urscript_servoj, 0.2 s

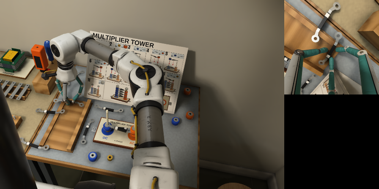R joints 98 -5 -101 55 -80 79 -129, 585 204 27, -1 6 -100, 99 14 0, 28, tips 0 -20 199, 18 10 199, -19 11 200. Torso joints 269. Base. Camera -75 -163 870, 67 5 -74, 17 -98 9
servoj([1.7138, -0.0926, -1.7620, 0.9561, -1.3949, 1.3830, -2.2552])
rq_move(213)
set_thumb([0.000, -0.020, 0.199])
set_index([0.018, 0.010, 0.199])
set_middle([-0.019, 0.011, 0.200])
set_torso([0.269])
set_base([0.000, 0.000, 0.0000])

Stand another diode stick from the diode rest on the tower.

servoj([1.7046, -0.0960, -1.7668, 0.9523, -1.4003, 1.3746, -2.2563])
rq_move(227)
set_thumb([0.000, -0.015, 0.199])
set_index([0.014, 0.007, 0.199])
set_middle([-0.014, 0.008, 0.200])
set_base([0.000, 0.000, -0.0001])
